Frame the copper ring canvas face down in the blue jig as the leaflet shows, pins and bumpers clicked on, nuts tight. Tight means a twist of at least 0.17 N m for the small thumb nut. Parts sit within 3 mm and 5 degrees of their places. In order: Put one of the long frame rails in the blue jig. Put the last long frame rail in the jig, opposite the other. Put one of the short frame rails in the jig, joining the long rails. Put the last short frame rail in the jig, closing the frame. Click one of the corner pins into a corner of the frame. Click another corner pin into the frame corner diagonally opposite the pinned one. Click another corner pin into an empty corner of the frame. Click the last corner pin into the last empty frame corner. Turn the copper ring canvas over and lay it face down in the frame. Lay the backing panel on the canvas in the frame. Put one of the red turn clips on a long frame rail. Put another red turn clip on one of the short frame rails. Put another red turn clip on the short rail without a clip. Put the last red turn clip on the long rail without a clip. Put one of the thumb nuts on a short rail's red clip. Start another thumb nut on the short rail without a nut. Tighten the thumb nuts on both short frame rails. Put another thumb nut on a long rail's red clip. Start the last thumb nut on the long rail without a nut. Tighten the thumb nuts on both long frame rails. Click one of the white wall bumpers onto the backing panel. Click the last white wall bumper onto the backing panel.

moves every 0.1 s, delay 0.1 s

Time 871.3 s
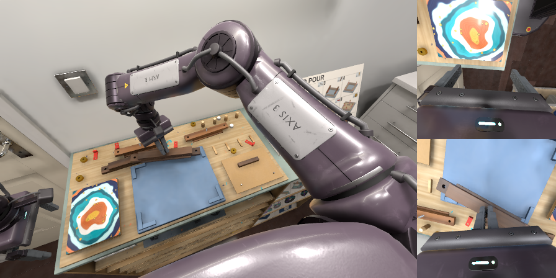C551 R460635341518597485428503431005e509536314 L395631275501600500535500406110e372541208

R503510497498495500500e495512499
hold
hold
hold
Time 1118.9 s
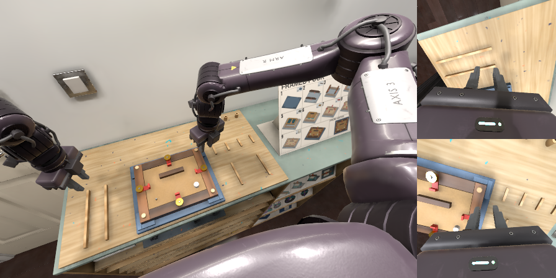C551 R498634349493600506575501566028e568536326 L400633309500600500498500600028e379533244

R515499556504496504500e502501500
R515500556504496503500
R514499556504495503500
R515499556504495503500
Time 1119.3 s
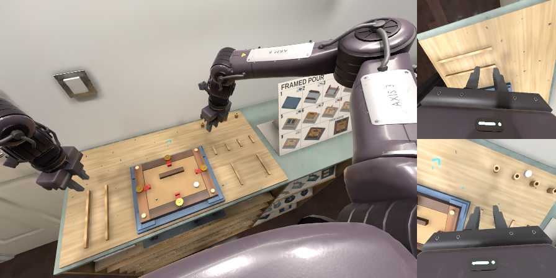C551 R504635374487599510570502571028e570538325 L400633309500600500498500600028e379533244

R514498556505496503500
R514500554505496503500
R512504545504496502500
R509510532503497502500
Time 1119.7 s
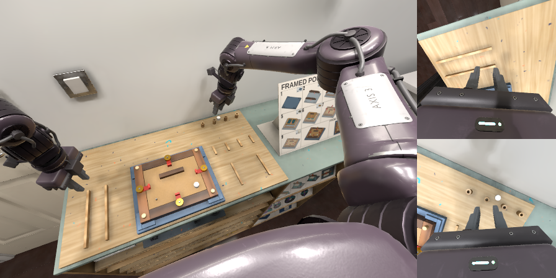C551 R510635399482597515565501576028e564542327 L400633309500600500498500600028e379533244

R504517517
R502521505
R500513499
R500503497
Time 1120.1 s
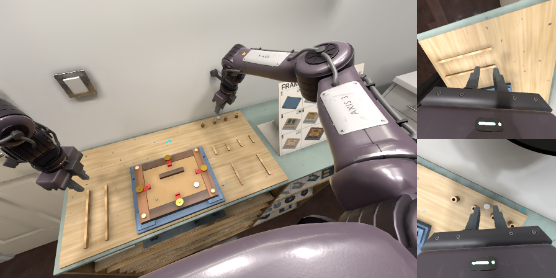C551 R512643406480597516564500577028e558548329 L400633309500600500498500600028e379533244

hold
R501499498
R501501499
R501509498
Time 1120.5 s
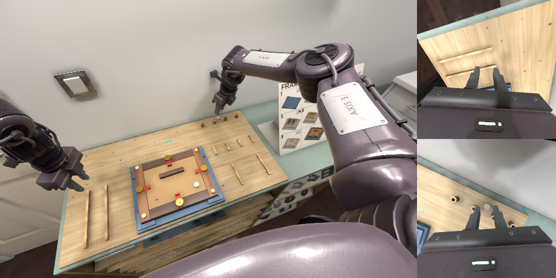C551 R512643406480597517564500577028e558549329 L400633309500600500498500600028e379533244

R501516498
R501518498
R502518497
R501515498
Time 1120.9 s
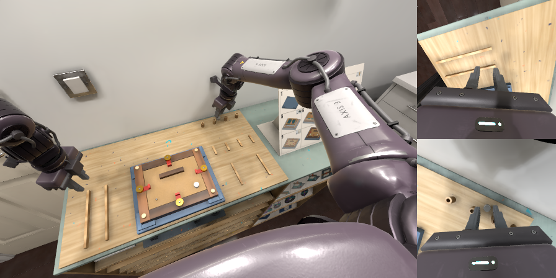C551 R512650406480597516564500577028e556553329 L400633309500600500498500600028e379533244

R501513498
R501507498
hold
hold
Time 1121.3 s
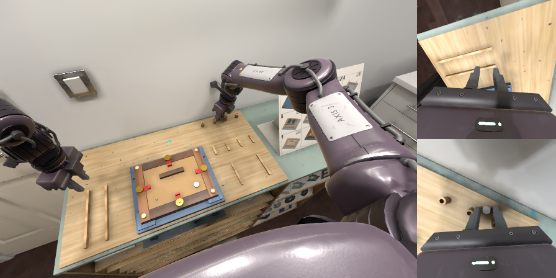C551 R512655405480597516564500577028e555556329 L400633309500600500498500600028e379533244

R501499498500500500472
hold
hold
hold
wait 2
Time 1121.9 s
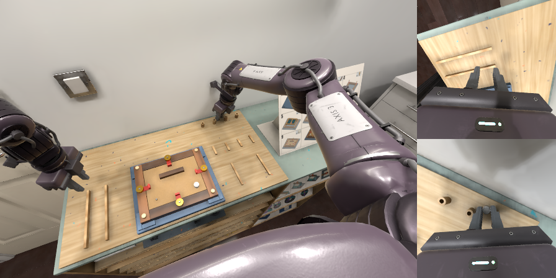C551 R512655406480597516564500577017e555557329 L400633309500600500498500600028e379533244

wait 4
R501498497
hold
hold
hold
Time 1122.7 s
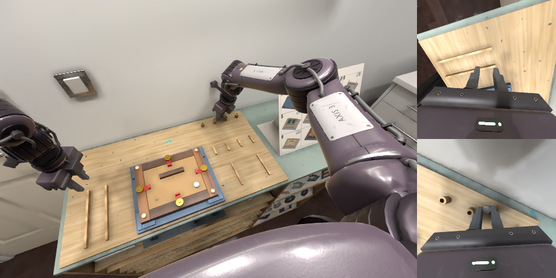C551 R512654405480597516564500577017e555556329 L400633309500600500498500600028e379533244

R500486498
R500472497
R500464496
R499464494
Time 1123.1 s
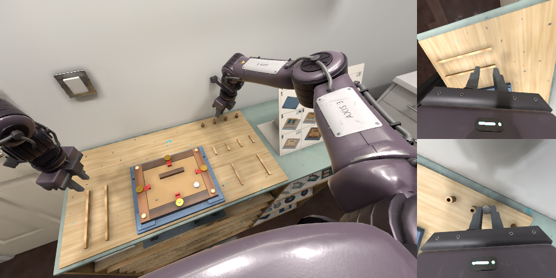C551 R512647405480597517564500577017e557553329 L400633309500600500498500600028e379533244

R494466485
R488472474
R480483461e514486496
R474493450e512489496
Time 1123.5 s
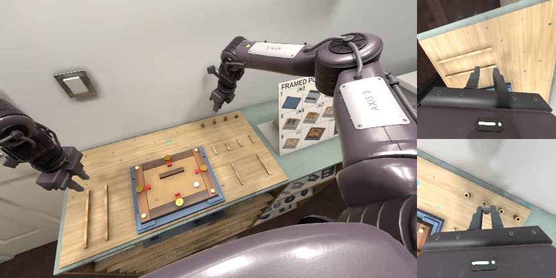C551 R508633397480597517564500577017e564544327 L400633309500600500498500600028e379533244

R472499446
R472499446
R472500446
R472500446
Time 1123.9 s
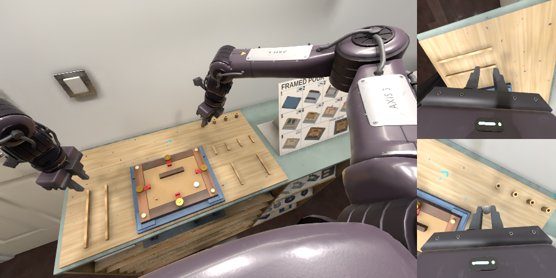C551 R495633374480597517564500577017e570541326 L400633309500600500498500600028e379533244

R472500446e487499503
R471500446e481498504
R471499446e479498504
R472500446e475500504
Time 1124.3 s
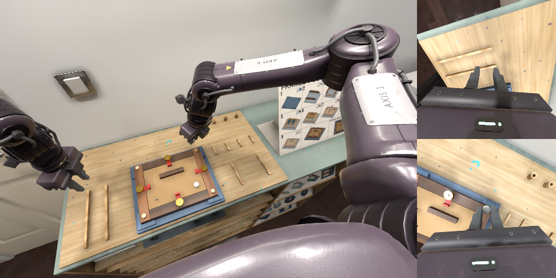C551 R482633351480597517564500577017e566540327 L400633309500600500498500600028e379533244

R473500447e471502504
R472500447e465501503
R472499446
R472499446
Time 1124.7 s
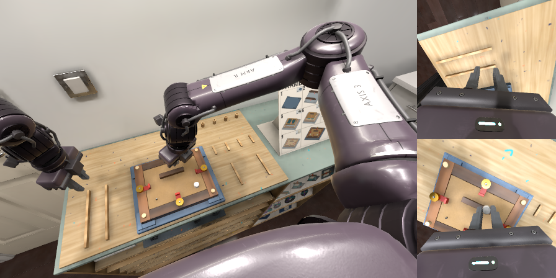C551 R472633330480597517564500577017e554540328 L400633309500600500498500600028e379533244

R473499447
R475501450
R481504462e465503493
R489506476
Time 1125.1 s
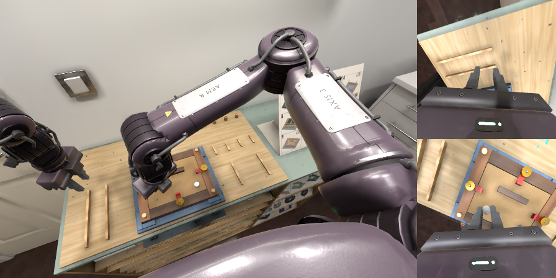C551 R458633306480597517564500577017e535542327 L400633309500600500498500600028e379533245

R496504489
hold
hold
R502499499
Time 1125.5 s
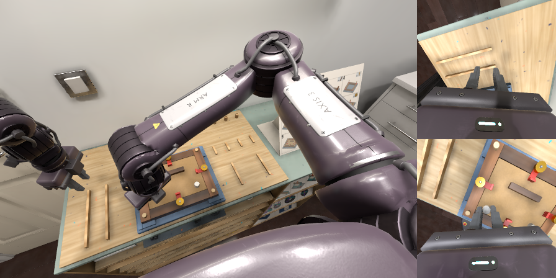C551 R456635301480597516564500577017e529542325 L400633310500600500498500600028e379533245

R501500499
R502507500
R503514500
R504515501
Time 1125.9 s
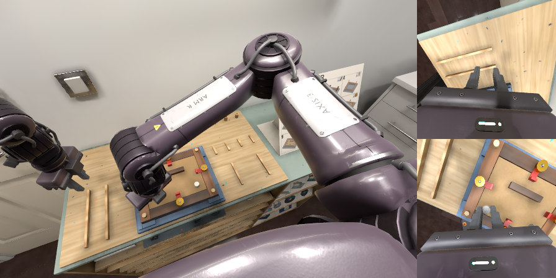C551 R456637302480597516564500577017e529543326 L400633309500600500498500600028e379533245

R504514501
R503512501
R502510499
hold
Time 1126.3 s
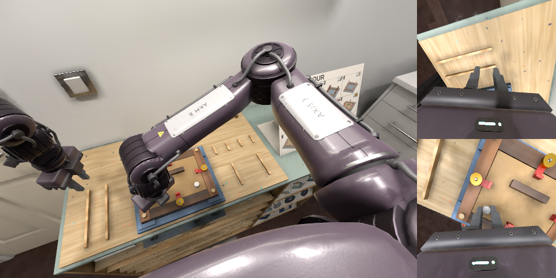C551 R457643302480597516564500577017e529547326 L400633309500600500498500600028e379533244

hold
R501499500
hold
hold
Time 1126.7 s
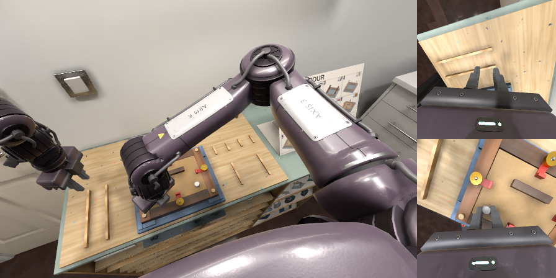C551 R457644302480597516564500577017e529548326 L400633309500600500498500600028e379533245

hold
R501500500
hold
R502499500
R502499500
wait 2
R501506500
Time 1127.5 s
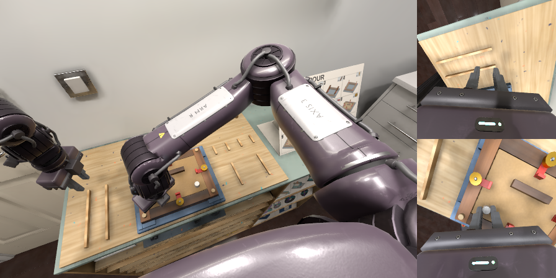C551 R457644302480597516564500577017e529548326 L400633309500600500498500600028e379533245

R501511500
R502510499
R502507500500500500500e497502500
R502500500e499498500
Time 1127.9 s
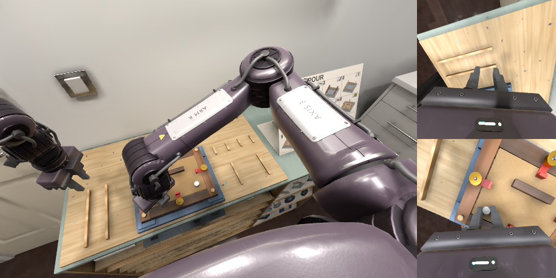C551 R456646303479596517564500577018e528549327 L400633310500600500498500600028e379533245

R502493500e501496500
R502492499e502494500
R502494499e501497500
Re500499500
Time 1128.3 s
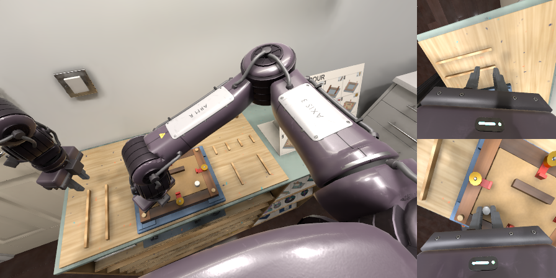C551 R457644302480597516564501577017e529547326 L400633309500600500498500600028e380533244

hold
hold
R501500499
R501501499500500500511
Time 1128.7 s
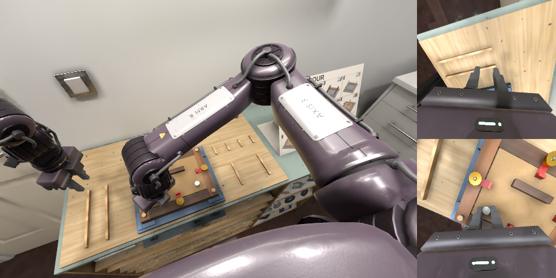C551 R457644302480596516564500577017e529548326 L400633309500600500498500600028e379533244

R501500499
hold
hold
hold
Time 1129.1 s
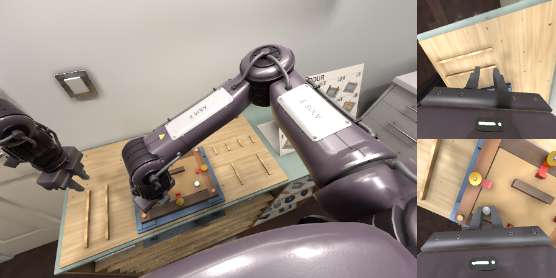C551 R457645302480597516564500577017e529548326 L400633309500600500498500600028e379533244

hold
hold
hold
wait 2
R502487499
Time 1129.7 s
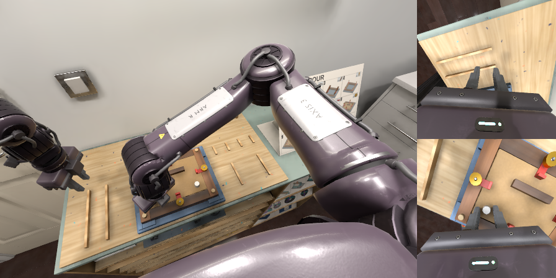C551 R457645302480597516564500577028e529548326 L400633309500600500498500600028e379533245

R503475500
R510471506500500499500
R519474513499500498500
R531484523498500498500e538488506
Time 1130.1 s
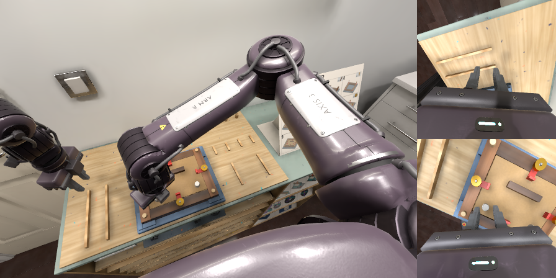C551 R459636303480597516564500577028e532544327 L400633309500600500498500600028e380533245

R542494532497500497500e547492505
R547499536497500496500e551497503
R547500535497500496500e547498499
R546500534497500496500e544498496
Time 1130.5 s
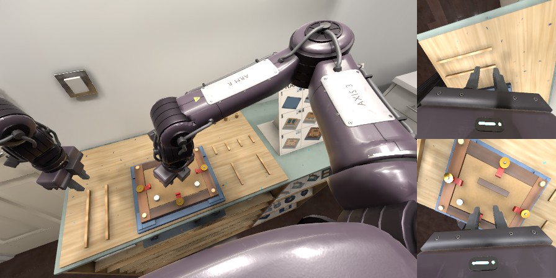C551 R475632316484598513564500577028e552540328 L400633309500600500498500600028e379533245

R545500534497500496500e542500494
R546500535497500496500e537501492
R547499536497500495500e532499491
R546499536497500495500e527499491
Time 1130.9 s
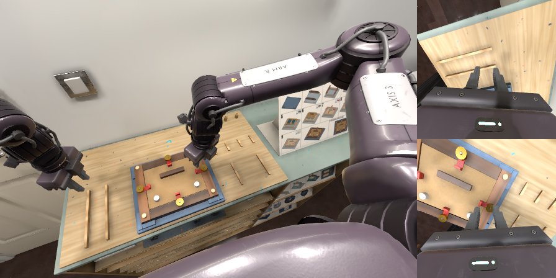C551 R495633332490599508564500577028e571539326 L400633309500600500498500600028e379533244

R546500535497500496500e523500491
R546500534497500496500e519500492
R543499532498500496500e513500494
R535498527498500497500e508499496
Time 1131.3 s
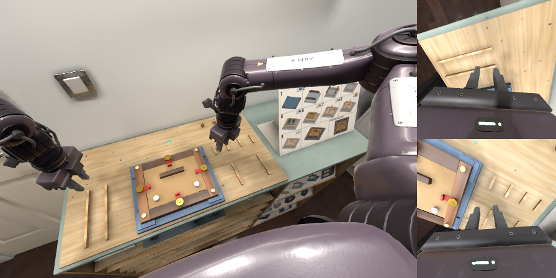C551 R515633348496600502563501577028e583539321 L400633309500600500498500600028e379533244

R525499519499500497500
R513500509
hold
R500499499500501500500
